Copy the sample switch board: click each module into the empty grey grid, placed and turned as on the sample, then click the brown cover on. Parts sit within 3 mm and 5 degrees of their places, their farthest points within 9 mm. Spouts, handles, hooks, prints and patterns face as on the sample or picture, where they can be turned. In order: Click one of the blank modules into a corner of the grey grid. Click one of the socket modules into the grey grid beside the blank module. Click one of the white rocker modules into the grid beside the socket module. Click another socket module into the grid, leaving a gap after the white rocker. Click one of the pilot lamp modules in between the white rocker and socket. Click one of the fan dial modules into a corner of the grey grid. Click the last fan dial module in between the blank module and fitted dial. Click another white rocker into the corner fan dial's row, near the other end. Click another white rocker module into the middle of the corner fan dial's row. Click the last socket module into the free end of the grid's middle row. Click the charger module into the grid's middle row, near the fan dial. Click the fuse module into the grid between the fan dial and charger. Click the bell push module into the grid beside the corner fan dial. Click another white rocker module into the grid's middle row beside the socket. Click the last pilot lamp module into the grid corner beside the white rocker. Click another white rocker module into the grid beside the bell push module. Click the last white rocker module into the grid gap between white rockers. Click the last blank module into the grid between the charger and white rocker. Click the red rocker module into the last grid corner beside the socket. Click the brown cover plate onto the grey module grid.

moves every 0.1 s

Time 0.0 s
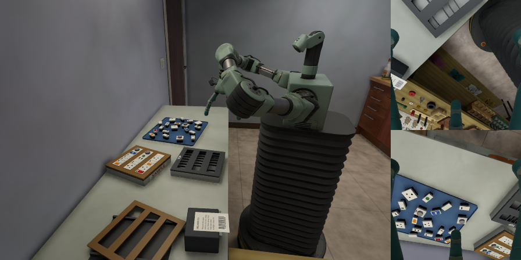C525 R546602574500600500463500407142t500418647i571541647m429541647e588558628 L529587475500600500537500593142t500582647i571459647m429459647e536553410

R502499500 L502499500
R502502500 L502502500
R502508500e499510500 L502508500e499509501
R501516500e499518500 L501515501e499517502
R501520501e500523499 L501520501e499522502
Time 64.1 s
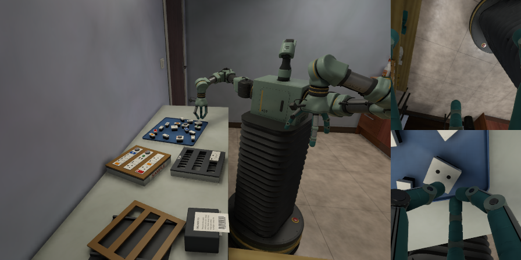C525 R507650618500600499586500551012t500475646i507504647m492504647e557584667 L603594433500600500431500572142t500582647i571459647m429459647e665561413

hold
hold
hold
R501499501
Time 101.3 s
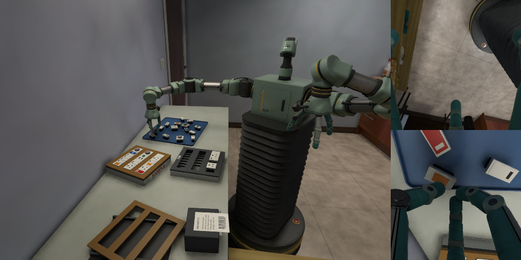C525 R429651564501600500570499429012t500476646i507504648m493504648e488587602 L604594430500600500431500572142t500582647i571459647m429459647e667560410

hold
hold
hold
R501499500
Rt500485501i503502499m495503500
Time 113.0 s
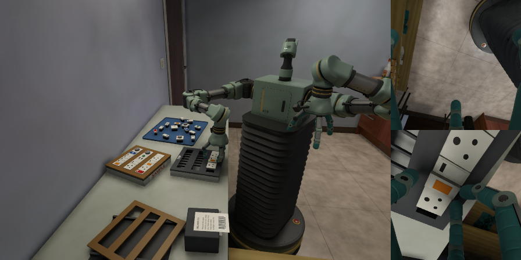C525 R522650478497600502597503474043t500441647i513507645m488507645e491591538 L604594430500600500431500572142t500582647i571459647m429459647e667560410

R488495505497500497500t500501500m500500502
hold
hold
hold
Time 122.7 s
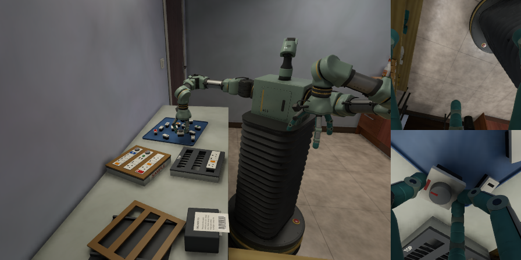C525 R478646552500600500600500498029t500452648i506507645m494507645e496586620 L604594430500600500431500572142t500582647i571459647m429459647e667560410

R517488442501509500500
R519496436501510501500
R519500434500510501500
R520501435500510501500
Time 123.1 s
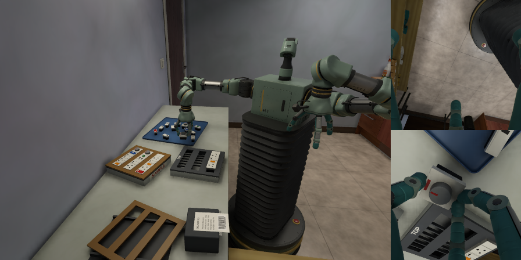C525 R484644533499600501599501488029t500452648i506507645m494507645e488585602 L604594430500600500431500572142t500582647i571459647m429459647e667560410

R519501435500509501500
R519502438500509500500e487501433
R516501447500508500500e492500444
R513501459500506500500e496502455
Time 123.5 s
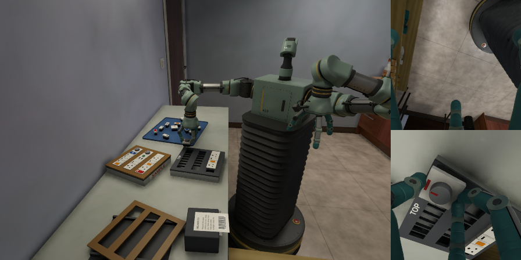C525 R490644513499600502598501478029t500452648i506507645m494507645e484586582 L604594430500600500431500572142t500582647i571459647m429459647e667560410

R508500476e498502472
hold
R502499497499501500500
hold
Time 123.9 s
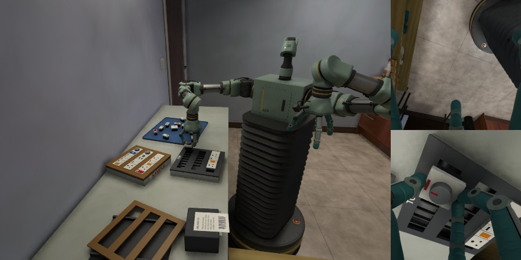C525 R492645507499600502597502475029t500452648i506507645m494507645e483586575 L604594430500600500431500572142t500582647i571459647m429459647e667560410

hold
hold
R501505501500500501500
R501512501
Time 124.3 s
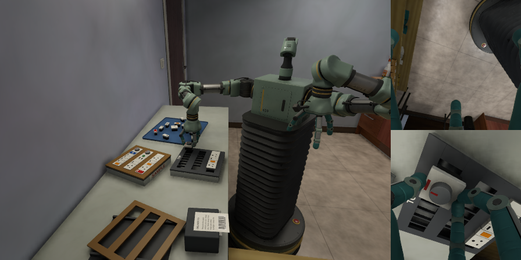C525 R492645506499600502597502475029t500452648i506507645m494507645e483587575 L604594430500600500431500572142t500582647i571459647m429459647e667560410

R501517502
R501518502
R500516501
R501515501
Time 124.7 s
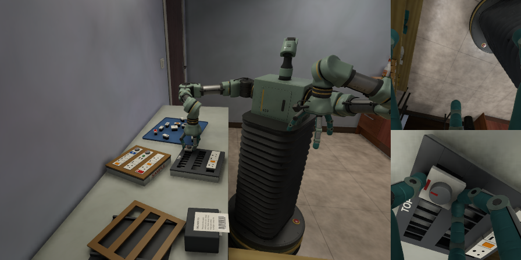C525 R492651507498600502597502475029t500452648i506507645m494507645e484590576 L604594430500600500431500572142t500582647i571459647m429459647e667560410

R501510501
R501505501
hold
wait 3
Rt500497500i504502499m495502499
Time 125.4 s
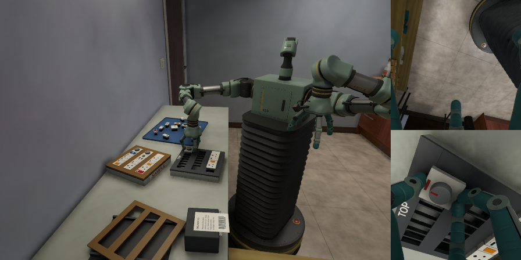C525 R492654507498600502597502475029t500452648i506507645m494507645e484592575 L604594430500600500431500572142t500582647i571459647m429459647e667560410

Rt500477498i506504500m494504500
Ri506503499m494503499
Rt500479496i507503500m494503500
Rt500501499i502499501m498500501
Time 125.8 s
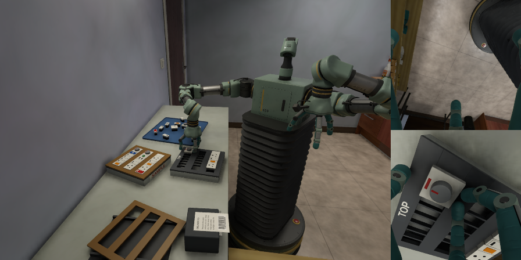C525 R492654507498600502597502475052t500429646i512510644m488510644e484592576 L604594430500600500431500572142t500582647i571459647m429459647e667560410

Rt500510501i500498502m500498502
Rt500512502i498496502m502496502
Rt500508501i499497502
Rm501498501
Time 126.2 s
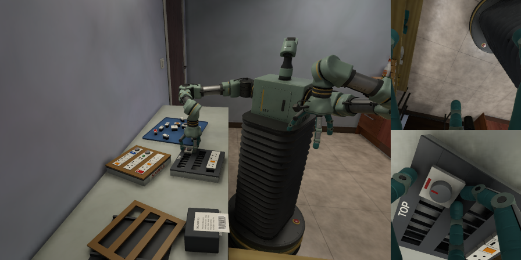C525 R492654507498600502597502475044t500440647i512508646m488508646e484592575 L604594430500600500431500572142t500582647i571459647m429459647e667560410

Ri499497501m502498501
Rm502497501
Ri498496499m502496500
Rm502496499
Ri498497497m502496497
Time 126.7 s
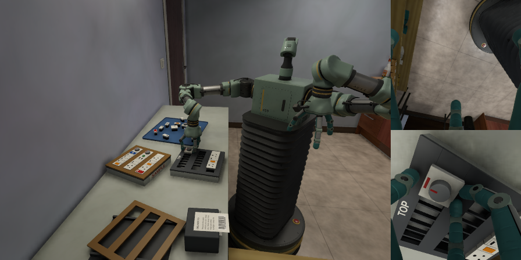C525 R492653507498600502597502475041t500442647i512507647m489507648e484592575 L605594430500600500431500572142t500582647i571459647m429459647e667560410

R500497501i499498497m500498498
R501493501
R501485501
R500475501
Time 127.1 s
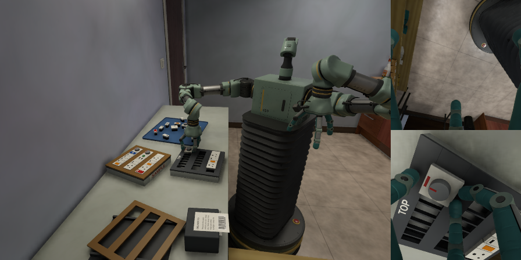C525 R492652506498600502597502475040t500442647i511506645m488506646e484591575 L604594430500600500431500572142t500582647i571459647m429459647e667560410

R494474503i501502502m500502500
R486480505499501499500i501502502m500502501
R484490507
R488496505
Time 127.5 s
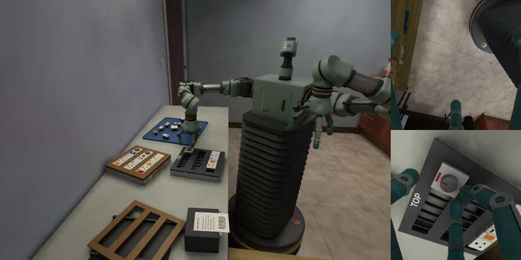C525 R489646507499600501597502474042t500442647i512507646m488507647e484587577 L604594430500600500431500572142t500582647i571459647m429459647e667560410

R494498503499500499500
hold
hold
R501499501
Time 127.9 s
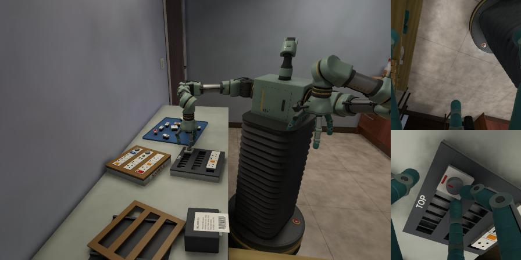C525 R487645508500600500597500474042t500442647i512507647m488507647e484587578 L604594430500600500431500572142t500582647i571459647m429459647e667560410

Rt500513500i495497500m505497500
Rt500519501
Rt500512503
Rt500510503
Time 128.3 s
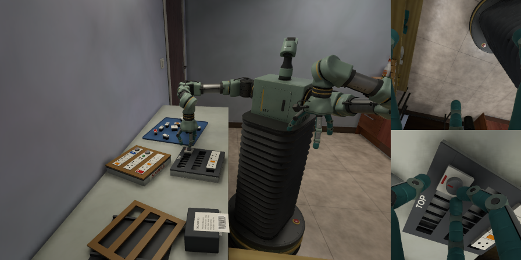C525 R487646508500600500597500474025t500457648i508505647m492505647e484587578 L604594430500600500431500572142t500582647i571459647m429459647e667560410

Rt500511502
Rt500515500
Rt500516499
Rt500516498
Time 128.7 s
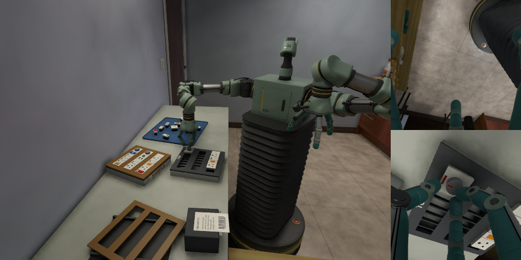C525 R487646508500600500597500474015t500472650i508504647m493504647e484587578 L604594430500600500431500572142t500582647i571459647m429459647e667560410

Rt500516497
hold
hold
hold
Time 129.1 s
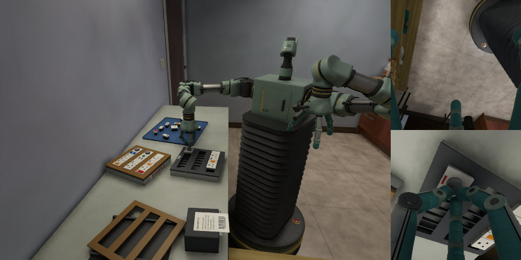C525 R487646508500600500597500474004t500487647i508504647m493504647e484587578 L604594430500600500431500572142t500582647i571459647m429459647e667560410

R501503501
R502508501500499500500t500501500
R502513501
R502515501
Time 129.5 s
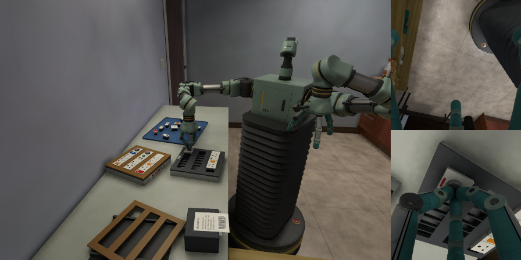C525 R488648508500600500597500475004t500488647i508504647m493504647e484588578 L604594430500600500431500572142t500582647i571459647m429459647e667560410

R502519501
R502521502
R502523503i498500500
hold
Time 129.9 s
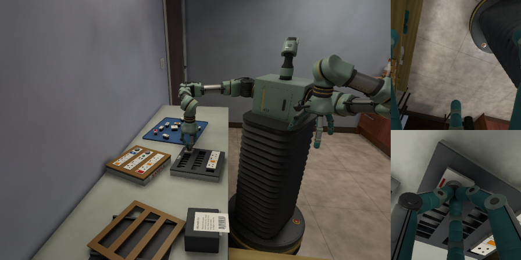C525 R488649508498600499597502475003t500488646i508503646m493504646e484590578 L605594430500600500431500572142t500582647i571459647m429459647e667560410

Ri497501500
Ri498501501m500501501
R501522503501500498500
Rm499501502
R501514503
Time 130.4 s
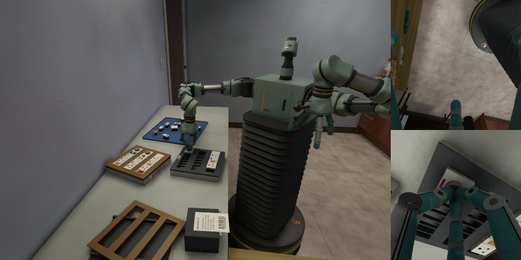C525 R488649508498600499597502474002t500488646i506503646m493504646e484590578 L605594430500600500431500572142t500582647i571459647m429459647e666560410

R501501504
R501489512501496498500
R500479528501490499500m500500501
R499475545500484500500m501500499
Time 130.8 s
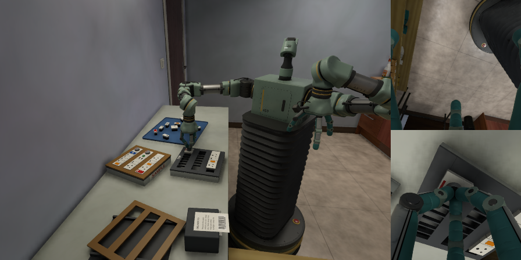C525 R487648510500600500598500478003t500488647i507504647m492505648e484588581 L604594429500600501430500572142t500582647i571459647m429459647e667560410

R500479557500479500500
R499488563500476500500
R498495565500475500500
R497499565500475500500m501500500
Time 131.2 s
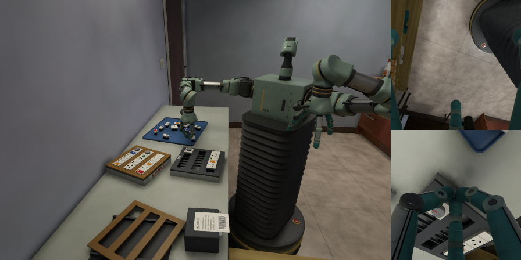C525 R487643529499600500600501502003t500489647i507504647m492504647e487584599 L605594430500600500431500572142t500582647i571459647m429459647e667560410

R497499565500475500500
R497499565501474500500
R498499565501474500500
R498499565501474500500
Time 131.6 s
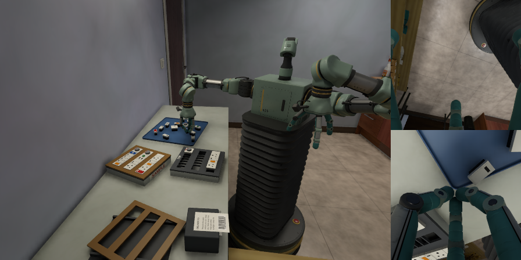C525 R485643549499600500595501530003t500488647i507504647m492504647e496584619 L604594430500600500431500572142t500582647i571459647m429459647e667560410

R498499565500474500500
R498499565500475500500
R498499565500475500500
R498498565501474500500
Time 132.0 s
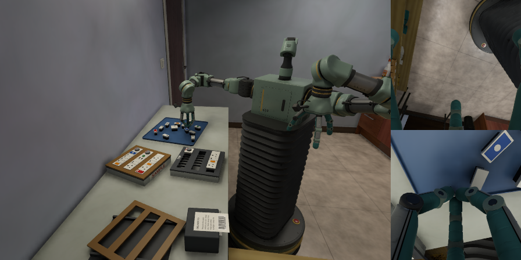C525 R483643570500600499584501555003t500488647i507504647m492504647e508585637 L604594430500600500431500572142t500582647i571459647m429459647e667560410

R498499566501474500500e544505538
R498499566501474500500e543505533
R498499565500474500500
R498501564500474500500
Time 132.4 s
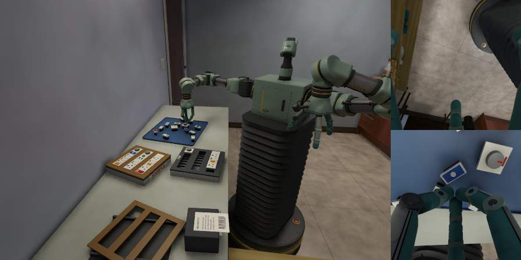C525 R482643591500600499565500576003t500489647i507504647m492504647e522587649 L604594430500600500431500572142t500582647i571459647m429459647e667560410

R498507564500475500500
R498514555501478500500
R499522540501484500500e522502510
R500521523501490500500
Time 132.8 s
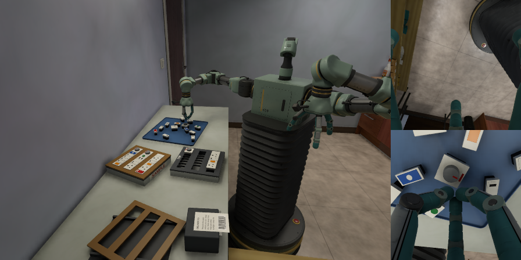C525 R481647609500600499544500590003t500489647i507504647m492504647e533586656 L604594430500600500431500572142t500582647i571459647m429459647e667560410

R501515511
hold
hold
hold
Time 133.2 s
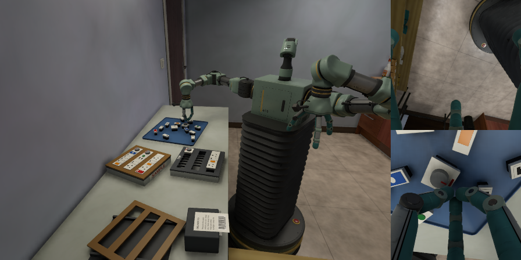C525 R480651612501600500541500591003t500489647i507504647m492504647e535587656 L604594430500600500431500572142t500582647i571459647m429459647e666560410

hold
Rt500492498i503501499m498502499
Rt500489500
Rt500486502m498501500
Rt500482503i502501500
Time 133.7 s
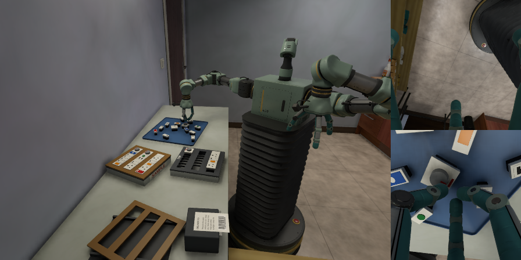C525 R480651612501600500541500591013t500478647i509505646m491506646e535587656 L604594430500600500431500572142t500582647i571459647m429459647e666560410

Rt500482502
Rt500483501
Rt500484500
Rt500484499
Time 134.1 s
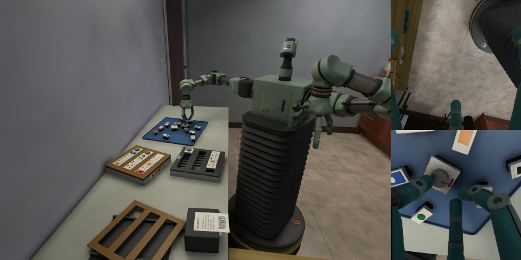C525 R480651612501600500541500591029t500457649i510506647m490506647e535587656 L604594430500600500431500572142t500582647i571459647m429459647e666560410

Rt500485498
Rt500489498
hold
hold
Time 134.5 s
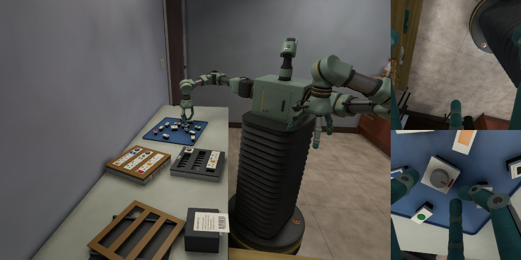C525 R480651612501600500541500591039t500441647i510506647m490506647e535587656 L604594430500600500431500572142t500582647i571459647m429459647e666560410

R500508499500500501500
R500517499
R500523499
R501521500
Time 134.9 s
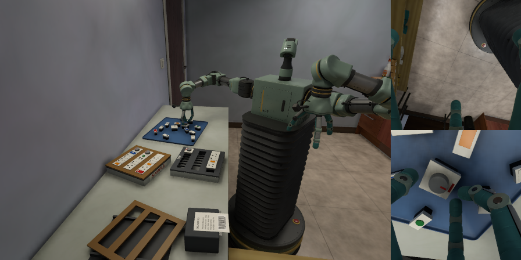C525 R480655611500600500541500591039t500441647i510506647m490506647e534588656 L604594430500600500431500572142t500582647i571459647m429459647e667560410

R501514500
hold
hold
hold
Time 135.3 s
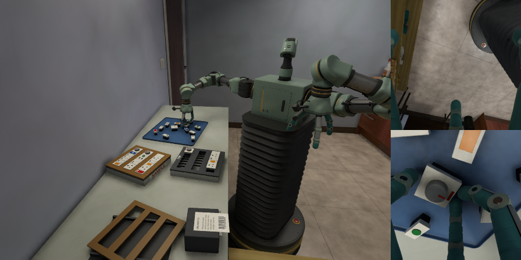C525 R480659611500600500541500591039t500440647i510506647m490506647e534588656 L604594430500600500431500572142t500582647i571459647m429459647e666560410

hold
Rt500522500i489493493m511494493
hold
Rt500521499i489494493m510494493
Rt500525496i488491491m512491491
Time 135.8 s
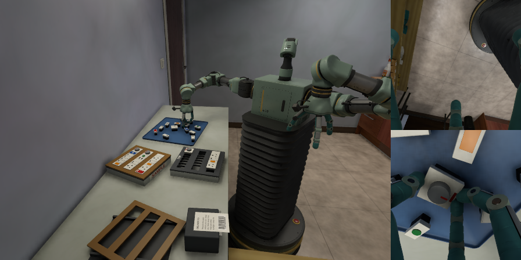C525 R480659611500600500541500591029t500450648i506506645m494506645e534588656 L604594430500600500431500572142t500582647i571459647m429459647e666560410

hold
hold
Rm511489491
R501499500t500522496i489489491
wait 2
R501486500
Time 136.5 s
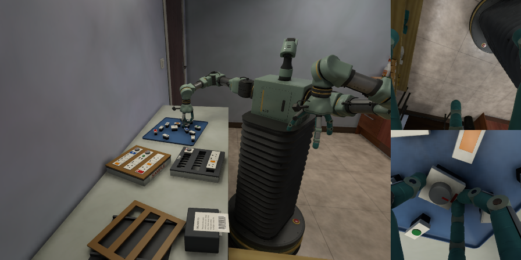C525 R480659611500600500541500591029t500452648i506507645m494507645e534588656 L604594430500600500431500572142t500582647i571459647m429459647e666560410

R501472499
R501457494500498501500e499493499
R502452486500494500500e493493498
R502460472500488500500
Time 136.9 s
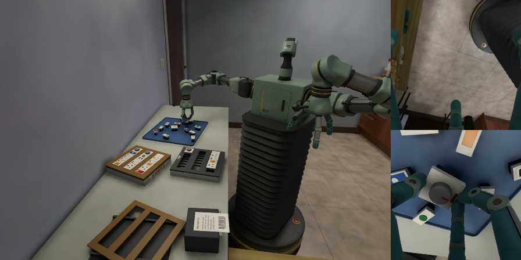C525 R480649610499600500539500592029t500452648i506507645m494507645e534586656 L604594430500600500431500572142t500582647i571459647m429459647e666560410

R502474460500482500500
R502487451500478500500
R502495448499476500500
R502498447499475499500
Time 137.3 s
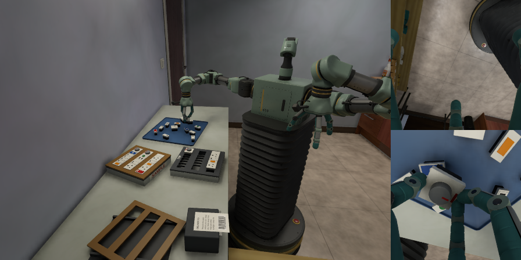C525 R481643596500600500518500598029t500452648i506507645m494507645e525585651 L604594430500600500431500572142t500582647i571459647m429459647e667560410

R502498447499475500500
R502498447499475500500
R503498446499476500500
R504499446499476500500
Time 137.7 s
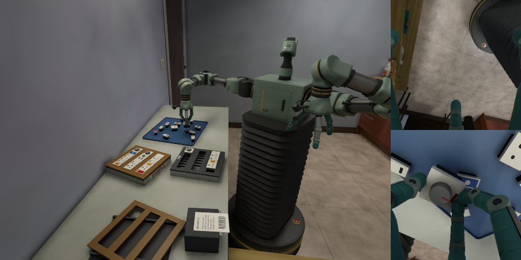C525 R481643579500600499491501600029t500452648i506507645m494507645e514585642 L604594430500600500431500572142t500582647i571459647m429459647e667560410

R505499446499476500500
R506499447499475500500
R507499448499475500500
R509499448499475500500
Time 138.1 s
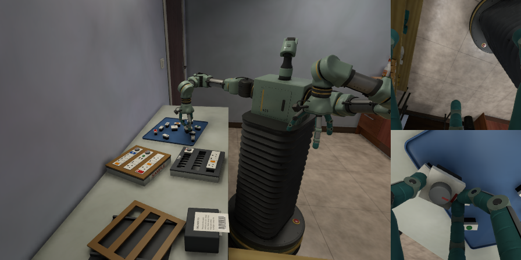C525 R483643562501600498464502593029t500452648i506507645m494507645e503586630 L604594430500600500431500572142t500582647i571459647m429459647e667560410

R511499448499476500500e468500456
R512499448499476500500e470500454
R513500448499476500500e472499452
R514500449499476500500e475500451
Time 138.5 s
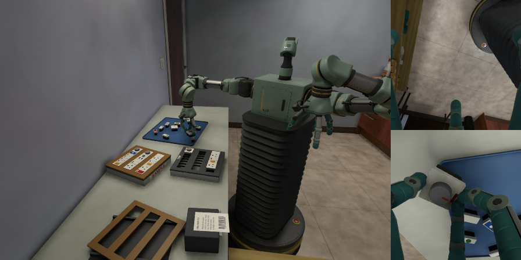C525 R486643546501600498441502581029t500452648i506507645m494507645e494586617 L604594430500600500431500572142t500582647i571459647m429459647e667560410

R515500449499475500500e477500449
R516500449499475500500e479499448
R516500449499475500500
R517500449499476500500
